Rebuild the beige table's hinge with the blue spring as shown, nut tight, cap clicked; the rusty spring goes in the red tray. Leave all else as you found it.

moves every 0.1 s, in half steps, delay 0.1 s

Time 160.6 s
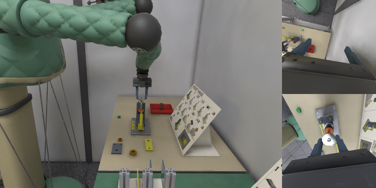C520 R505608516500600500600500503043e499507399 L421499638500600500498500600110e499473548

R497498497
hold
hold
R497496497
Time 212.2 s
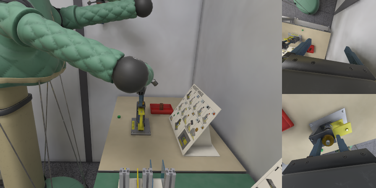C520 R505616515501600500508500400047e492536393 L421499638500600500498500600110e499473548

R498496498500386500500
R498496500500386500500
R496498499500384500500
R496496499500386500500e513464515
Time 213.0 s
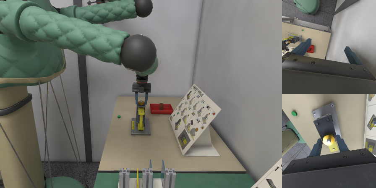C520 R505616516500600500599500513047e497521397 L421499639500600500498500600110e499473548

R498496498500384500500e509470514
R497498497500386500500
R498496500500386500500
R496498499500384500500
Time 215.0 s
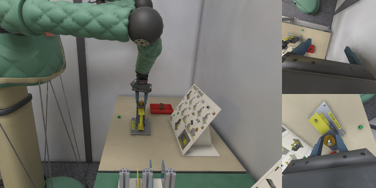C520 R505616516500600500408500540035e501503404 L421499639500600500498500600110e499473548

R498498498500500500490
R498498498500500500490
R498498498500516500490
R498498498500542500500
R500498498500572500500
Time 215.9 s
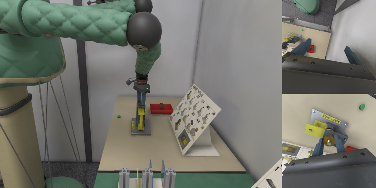C520 R504616516500600500460500592035e500508401 L421499639500600500498500600110e499473547

R503498495500620500500
R503498495500618500500
R501498494498616498500e495530495
R502498492498618498500
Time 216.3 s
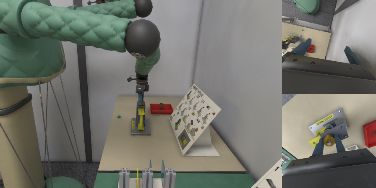C520 R504616516500600500540500592035e499514399 L421499639500600500498500600110e499473547

R502498492498620500500
R502498490498618500500
R500498490498616500500e492534490
R500498490498618500500e493534496
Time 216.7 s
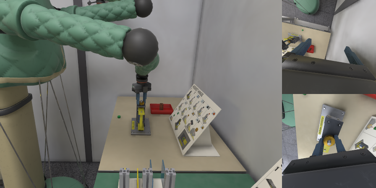C520 R505616517500600501595500533035e497521397 L421499639500600500498500600110e499473547

R498498489498618500500e491536494
R498498489498620500500e489542494
R496498489498620502500e489542495
R496498491498616502500e490538498
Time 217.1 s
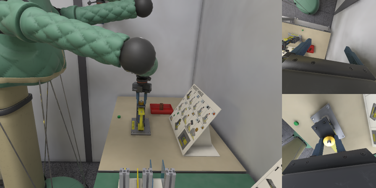C520 R505616517501600501588500452035e495528394 L422499639500600500498500600110e499473547

R495498493498616502500
R495498493498618502500
R495498493500616502500
R495498493500618502500
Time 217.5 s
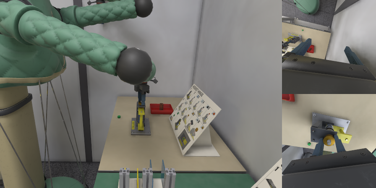C520 R505616516501600500524500403035e492536393 L421499638500600500498500600110e499473547

R495498495500616500500e484546499
R495498495500618500500
R495498495500616502500e483544502
R497498495500606502500
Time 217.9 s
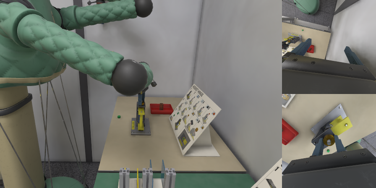C520 R505616516501600500445500416035e489545392 L421499638500600500498500600110e499473547

R497498497500590500500
R497498497500564500500
hold
R497498497500508500500
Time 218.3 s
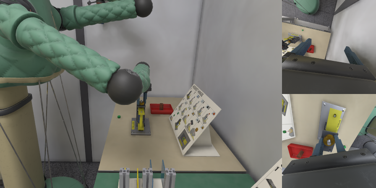C520 R505616516500600500409500458035e486550392 L421499638500600500498500600110e499473547

hold
hold
R497498497500500500512
hold
hold
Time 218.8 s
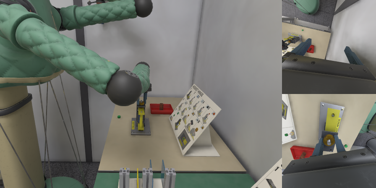C520 R505616516500600500409500459039e486551392 L421499639500600500498500600110e499473548

hold
R498496498500486500500
R498496498500460500500
R498496500500428500500e515470505
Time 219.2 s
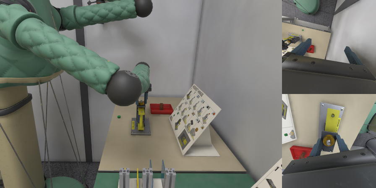C520 R505616516500600500412500452047e487549392 L421499638500600500498500600110e499473548

R498496500500404500500
R498496498500392500500
R498496498500384500500e519456508
R497496497500382500500
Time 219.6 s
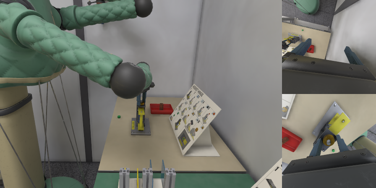C520 R505617516500600500462500407047e491540393 L421499639500600500498500600110e499473548

R496496499500386500500
R496496499500386502500
R498496498500386500500e516460512
R498496498500384500500
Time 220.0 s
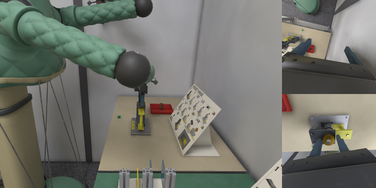C520 R505616516500600499542499409047e494532394 L421499638500600500498500600110e499473548

R498496498500384500500
R498496500500382500500
R498496498500382500500
R498498498500382500500e511466515
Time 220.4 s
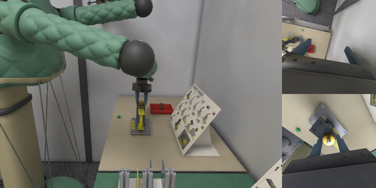C520 R505616516501600500595499469047e496524396 L421499639500600500498500600110e499473548

R498496498500384500500
R498496500500384502500
R496496499500384502500
R498498498500384500500
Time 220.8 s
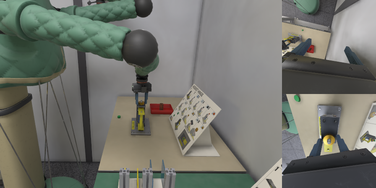C520 R505616516500600500587500549047e498517398 L421499639500600500498500600110e499473548

R498496498500384500500e507474514
R497498497500384500500
R498496500500384500500
R497498497500384500500e506476518
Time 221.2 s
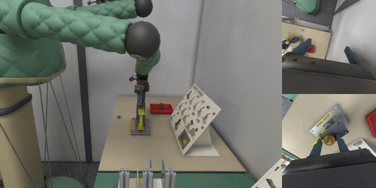C520 R505616516500600500523500597047e499511400 L421499639500600500498500600110e499473548

R498496498500386500500
R498496498500384500500
R496498499500386500500
R498496498500394500500
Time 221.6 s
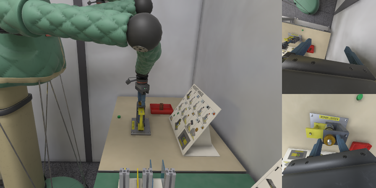C520 R505616516500600500444500583047e500505402 L421499639500600500498500600110e499473548

R498496498500412500500
R498496498500440500500e503488513
R497496497500472500500
hold
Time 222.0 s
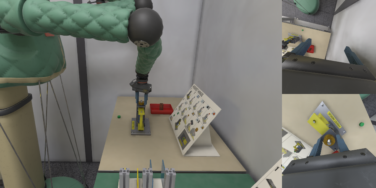C520 R505616516500600500409500541047e501502404 L421499638500600500498500600110e499473548

hold
R498498500
hold
hold
R498498500
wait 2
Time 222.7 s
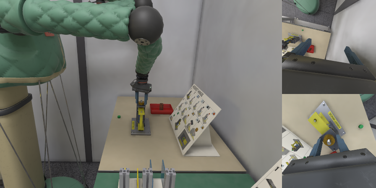C520 R505616516500600500409500541047e501502404 L421499639500600500498500600110e499473548

hold
R498498498500500500460
R498498498500500500460
R498496498500500500460
R496496499500500500460
hold
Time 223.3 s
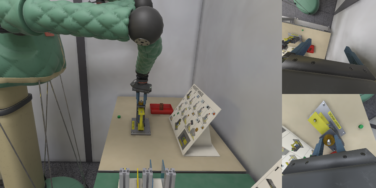C520 R505616516500600500409500541034e501502404 L421499638500600500498500600110e499473548

hold
R498496500500514500500
R498496498500540500500
R498496498500570500500
R498496498500596498500
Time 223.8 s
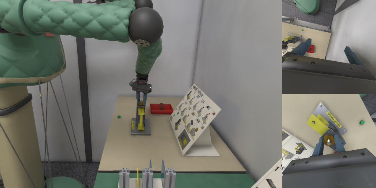C520 R505616516500600500423500563034e501504404 L421499639500600500498500600110e499473548

R498496498500610498500
R498496498500616500500
R498496498500614500500e496528491
R498496498500616498500
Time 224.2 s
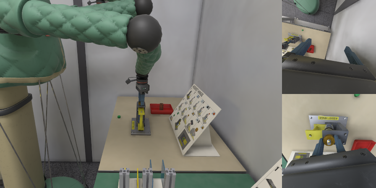C520 R505616516500600500491500600034e500509401 L421499639500600500498500600110e499473548

R498496498500616498500
R498496498500616500500
R498496498500614500500
R498498498500616500500e493534492
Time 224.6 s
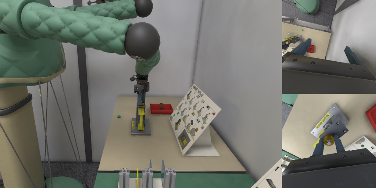C520 R505616516500600500567500574033e498516399 L421499639500600500498500600110e499473548

R498498498500616498500
R498498498500616498500
R498498498500616498500
R498498498500614498500e491536494
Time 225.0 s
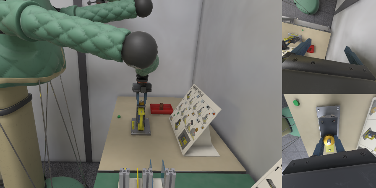C520 R505616516500600500600500501033e497523396 L421499639500600500498500600110e499473547

R498498498500616498500
R497498497500616498500
R497498497500616498500e489540495
R497498497500616500500
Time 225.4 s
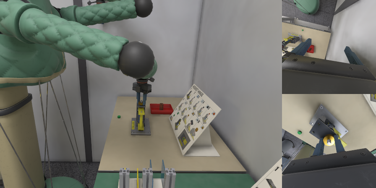C520 R505616516500600500568500427033e494530394 L421499639500600500498500600110e499473548

R497498497500616500500
R497498497500618500500
R497498497500614500500e486544499
R497498497500616500500
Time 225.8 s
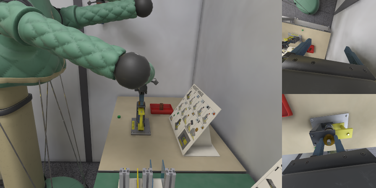C520 R505617516500600500493500400033e491538393 L421499639500600500498500600110e499473548

R497498497500616500500
R497498497500618500500e483544502
R497498497500604500500
R497498497500588500500
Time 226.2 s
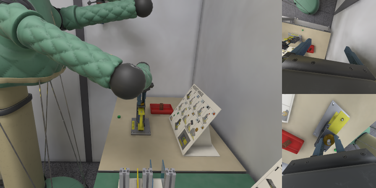C520 R505617516500600500424500435033e488546392 L421499639500600500498500600110e499473548

R498498498500562500500
R498496498500530500500
hold
hold
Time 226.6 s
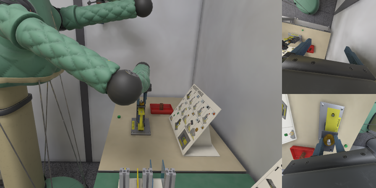C520 R505617516500600500409500459033e486550392 L421499638500600500498500600110e499473548

R498496498500498500514
hold
hold
hold
R496498499500494500500
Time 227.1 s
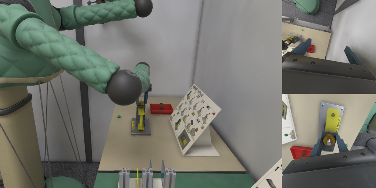C520 R505616516500600500409500459047e486550392 L421499638500600500498500600110e499473547

R496498499500472500500
R496498499500444500500
R498496500500416500500e517466506
R498496500500396500500
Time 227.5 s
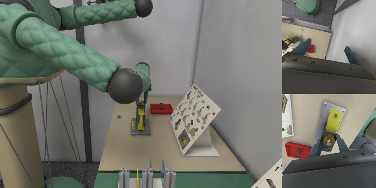C520 R505617516500600500423500436047e488546392 L421499638500600500498500600110e499473548

R498496498500384500500
R497498497500384500500e519456508
R498496498500386500500
R498496500500382500500
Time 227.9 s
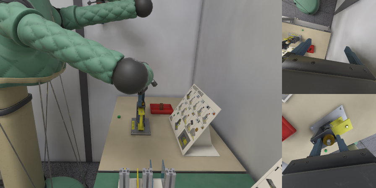C520 R505617516500600500493500400047e492536393 L421499638500600500498500600110e499473548

R498496500500384500500
R496496499500384500500e514462511
R498496498500382500500
R498496498500384502500
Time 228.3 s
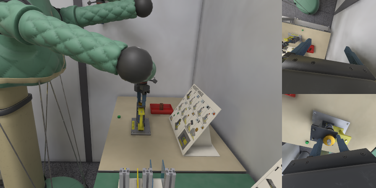C520 R505617516501600500568499427047e495528395 L421499639500600500498500600110e499473548

R498498498500384502500
R497498497500386500500e510470512
R498496498500386500500
R498496498500382500500
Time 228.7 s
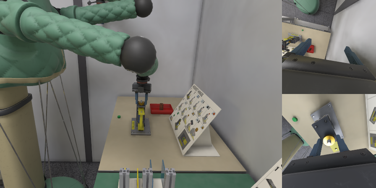C520 R505617516501600499600499500047e497521397 L421499639500600500498500600110e499473548

R498496500500384500500e509470514
R496498499500382500500
R498496498500384500500
R497498497500384502500
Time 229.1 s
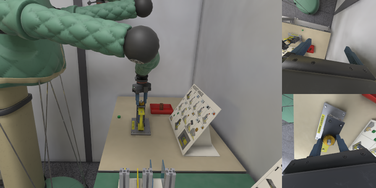C520 R505617516501600500567500574047e499514400 L421499639500600500498500600110e499473548

R498496498500384502500
R498496498500384500500e507472516
R498496498500386500500
R498496500500384500500
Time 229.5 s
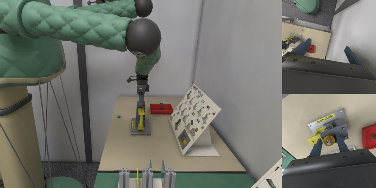C520 R505617516501600500492500600047e500508402 L421499638500600500498500600110e499473548

R496498499500384500500
R498498498500386500500
R498496498500402500500
R498498498500422500500e503490513
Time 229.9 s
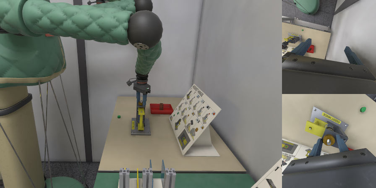C520 R505617516500600500422500563047e501504404 L421499639500600500498500600110e499473548

R497498497500456500500
hold
R498496498500498500500
R498496498
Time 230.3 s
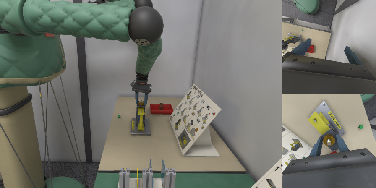C520 R505617516500600500408500540047e501502405 L421499639500600500498500600110e499473548

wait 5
R497496497
hold
hold
hold
R498498498500500500460
R498498498500500500460
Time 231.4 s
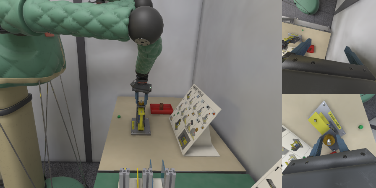C520 R505616516500600500408500540045e501502404 L421499638500600500498500600110e499473548

R498498500500500500460
R498498500500500500490
R498498500500514500490
R498498498500540500490
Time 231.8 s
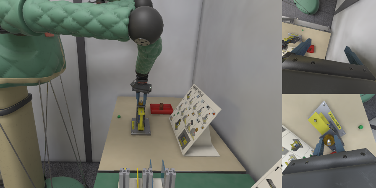C520 R505616516500600500410500543033e501502404 L421499638500600500498500600110e499473548

R498498498500570500500
R498498498500596500500
R498498498500610500500
R498498498500616500500e497526495
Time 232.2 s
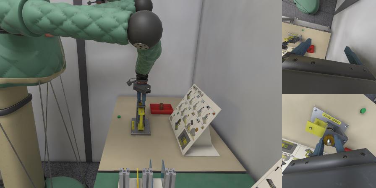C520 R505617516500600500451500587033e500507402 L421499639500600500498500600110e499473548

R498498498500616500500
R500498498500616500500
R501498496500616500500
R501498496500618500500
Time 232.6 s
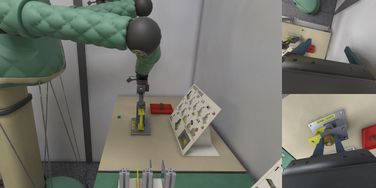C520 R505617516500600500531500595033e499512400 L421499639500600500498500600110e499473547

R499498496500616500500
R499498496500614500500
R499498496500616500500e493532494
R499498494500618500500
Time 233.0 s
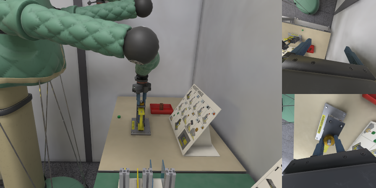C520 R505617516500600500590500543033e498518398 L421499639500600500498500600110e499473547

R499498494498618500500
R497498493498616500500
R497498493500616500500
R497498493500618500500e490538492
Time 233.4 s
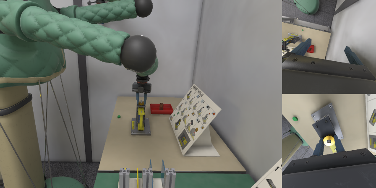C520 R505617516500600500592500462033e496526395 L421499639500600500498500600110e499473547

R497498493500616500500
R495498495500614500500
R495498495500618500500
R495498495500616502500e486542497
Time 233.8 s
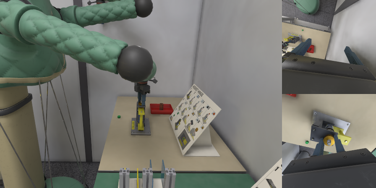C520 R505617516501600500535500406033e493533394 L421499639500600500498500600110e499473547

R495496495500616502500
R495496497500614502500
R495496497500618500500
R495496497500618500500e484548500
